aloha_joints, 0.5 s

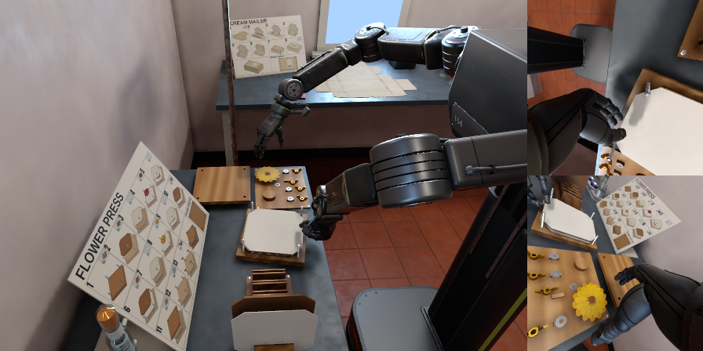R joints 68 67 -93 86 104 -33 -34, 534 -344 107, 0 0 -100, 77 64 0, 81, tips 12 -11 103, 20 89 104, 5 90 105, -8 34 55, -18 33 50. L joints 91 9 -138 95 84 -17 -122, 457 -37 50, 54 -61 -58, 66 -12 74, 12, tips 12 -27 104, 20 -51 105, 5 -52 105, -8 -34 55, -18 -33 50. Torso joints 762. Base. Camera 596 610 736, -3 -79 -61, -100 4 0
[1.596, 0.162, -2.416, 1.659, 1.464, -0.301, -2.134, 0.15, 0.012, -0.027, 0.104, 0.020, -0.051, 0.105, 0.005, -0.052, 0.105, -0.008, -0.034, 0.055, -0.018, -0.033, 0.050, 1.191, 1.167, -1.624, 1.497, 1.816, -0.573, -0.590, 1.00, 0.012, -0.011, 0.103, 0.020, 0.089, 0.104, 0.005, 0.090, 0.105, -0.008, 0.034, 0.055, -0.018, 0.033, 0.050, 0.762, 0.000, 0.000, 0.000]

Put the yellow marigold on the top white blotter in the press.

[1.603, 0.337, -2.225, 1.805, 1.421, -0.476, -2.055, 0.15, 0.012, -0.027, 0.104, 0.020, -0.051, 0.105, 0.005, -0.052, 0.105, -0.008, -0.034, 0.055, -0.018, -0.033, 0.050, 1.187, 1.165, -1.624, 1.493, 1.818, -0.569, -0.593, 1.00, 0.012, -0.011, 0.103, 0.020, 0.089, 0.104, 0.005, 0.090, 0.105, -0.008, 0.034, 0.055, -0.018, 0.033, 0.050, 0.763, 0.000, 0.000, 0.000]
